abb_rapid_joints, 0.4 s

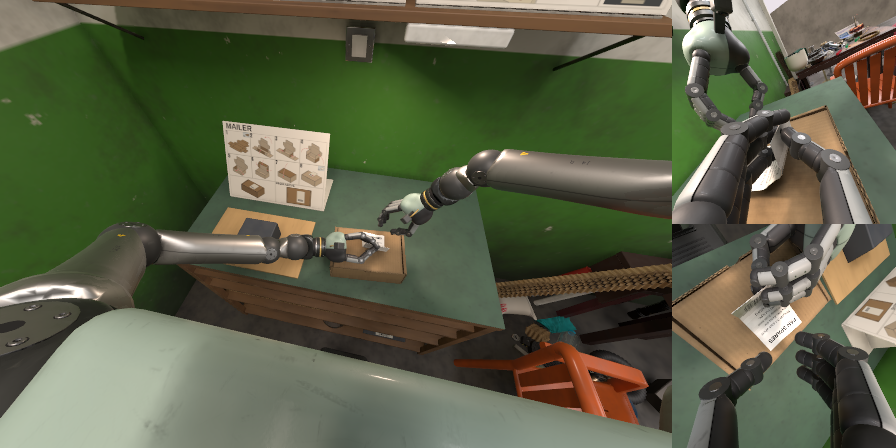R joints 96 35 -120 93 -36 20 93, 560 -72 952, -2 52 -86, 50 75 44, 26, tips 0 -23 144, 23 21 147, 0 21 146, -23 22 146. L joints 46 45 -96 98 11 22 107, 482 -28 929, 26 -96 -12, -84 -16 -52, 0, tips 0 5 144, 23 -3 145, 0 -9 148, -23 -2 146. Torso joints 815. Base. Head 11 54. Camera 126 13 1532, 57 12 -81, 20 -98 0
T_ROB_R: MoveAbsJ [96.2,34.5,-120.2,93.0,-36.0,20.1,93.1], vmax, fine, tool0;
T_ROB_R: g_MoveTo 26.2;
T_ROB_R: Set_thumb [0.0,-22.9,144.5];
T_ROB_R: Set_index [23.0,21.1,146.5];
T_ROB_R: Set_middle [0.0,21.0,146.3];
T_ROB_R: Set_ring [-23.0,21.6,146.5];
T_ROB_L: MoveAbsJ [45.9,45.2,-95.7,97.6,11.1,22.1,106.9], vmax, fine, tool0;
T_ROB_L: g_MoveTo 0.0;
T_ROB_L: Set_thumb [0.0,5.1,143.9];
T_ROB_L: Set_index [23.0,-2.6,145.2];
T_ROB_L: Set_middle [0.0,-9.4,147.8];
T_ROB_L: Set_ring [-23.0,-2.4,145.7];
Set_torso [815.2];
Set_base [0.0,0.0,0.0];
Set_head [11.5,54.4];

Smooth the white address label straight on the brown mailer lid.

T_ROB_R: MoveAbsJ [91.1,27.3,-120.3,89.2,-32.6,16.7,94.8], vmax, fine, tool0;
T_ROB_R: g_MoveTo 26.3;
T_ROB_R: Set_thumb [0.0,-23.0,144.2];
T_ROB_R: Set_index [23.0,21.0,146.5];
T_ROB_R: Set_middle [0.0,21.0,146.4];
T_ROB_R: Set_ring [-23.0,21.4,146.4];
T_ROB_L: MoveAbsJ [46.0,44.9,-95.5,97.0,10.9,22.3,107.1], vmax, fine, tool0;
T_ROB_L: Set_thumb [0.0,1.0,142.3];
T_ROB_L: Set_index [23.0,-2.5,145.2];
T_ROB_L: Set_middle [0.0,-3.2,145.1];
T_ROB_L: Set_ring [-23.0,-0.3,144.9];
Set_base [0.1,0.0,0.0];
